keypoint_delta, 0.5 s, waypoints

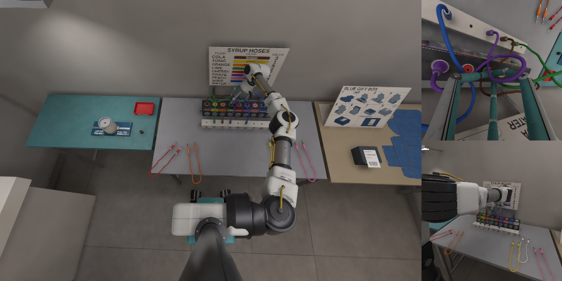R 144 1022 693, -44 89 -6, -87 -41 28, 8, tips 0 -8 198, 8 2 199, -10 12 199. Base. Head 0 68. Camera 1169, 0 93 37, 100 0 0

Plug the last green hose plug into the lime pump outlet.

R498502500497499504511506499t500498500i496500497m504492498 B500500500
